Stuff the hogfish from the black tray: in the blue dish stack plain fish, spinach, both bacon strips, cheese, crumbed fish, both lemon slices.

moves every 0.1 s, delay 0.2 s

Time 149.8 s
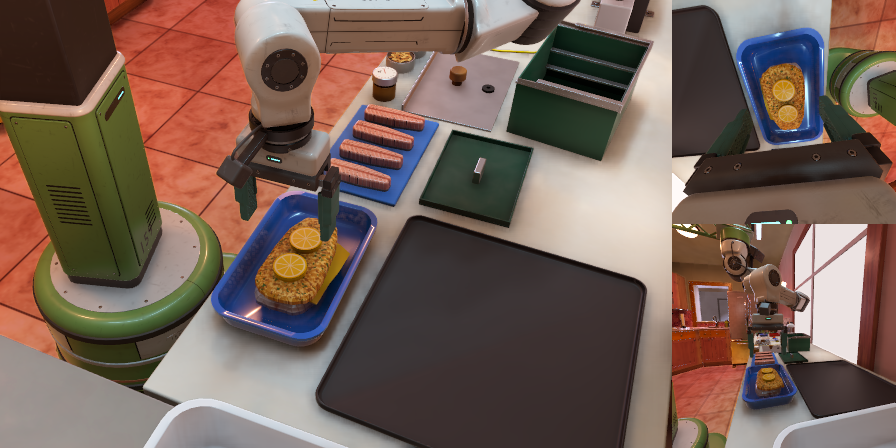C544 R487643403500600500406500534094e560590447

done
